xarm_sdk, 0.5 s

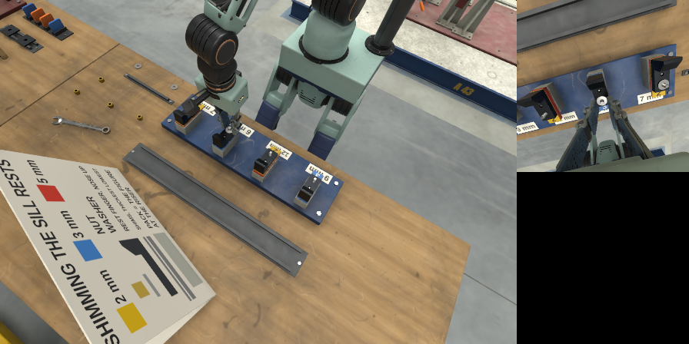R 391 -77 95, -16 0 -99, 0 -100 0, 21. Base. Camera 752 194 689, -43 -20 -88, -55 83 8
arm.set_servo_cartesian([391.2, -77.2, 94.6, -180.0, 9.4, 0.1])
arm.set_gripper_position(129)
base.move(0.0, 0.0, 0.0)

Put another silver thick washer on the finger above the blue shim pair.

arm.set_servo_cartesian([391.2, -77.2, 94.6, -180.0, 9.5, 0.1])
arm.set_gripper_position(204)
